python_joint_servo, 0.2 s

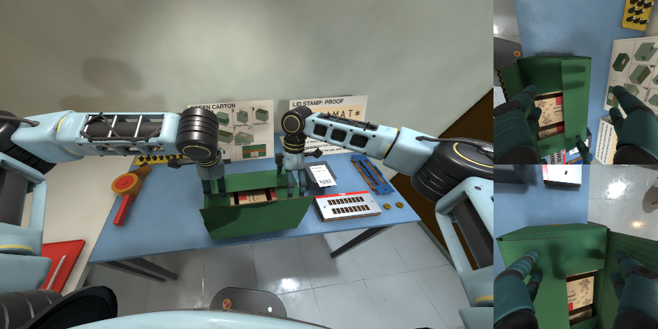R joints 90 25 -97 82 102 -94 -136, 461 -104 203, -28 -7 -96, -94 -21 28, 105, tips 18 -60 131, 19 61 131, -19 61 131, -19 -60 131. L joints 98 45 -91 129 78 -92 -83, 417 128 284, 32 8 -94, 92 22 33, 105, tips 19 60 131, 19 -61 131, -19 -61 131, -19 61 131. Torso joints 772. Base. Head 6 49. Camera 131 9 670, 65 6 -75, 10 -100 0
right.servo_j([1.565, 0.436, -1.700, 1.427, 1.778, -1.648, -2.381])
right.gripper.move(0.105)
right.move_thumb(0.018, -0.060, 0.131)
right.move_index(0.019, 0.061, 0.131)
right.move_middle(-0.019, 0.061, 0.131)
right.move_ring(-0.019, -0.060, 0.131)
left.servo_j([1.708, 0.786, -1.590, 2.251, 1.355, -1.614, -1.453])
left.gripper.move(0.105)
left.move_thumb(0.019, 0.060, 0.131)
left.move_index(0.019, -0.061, 0.131)
left.move_middle(-0.019, -0.061, 0.131)
left.move_ring(-0.019, 0.061, 0.131)
torso.move(0.772)
base.move(0.000, 0.000, 0.000)
head.move(0.098, 0.851)

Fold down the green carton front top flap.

right.servo_j([1.542, 0.388, -1.709, 1.331, 1.828, -1.708, -2.425])
right.gripper.move(0.097)
right.move_thumb(0.018, -0.053, 0.133)
right.move_ring(-0.019, -0.052, 0.133)
left.servo_j([1.742, 0.774, -1.564, 2.226, 1.426, -1.634, -1.471])
left.gripper.move(0.104)
torso.move(0.771)
head.move(0.101, 0.851)
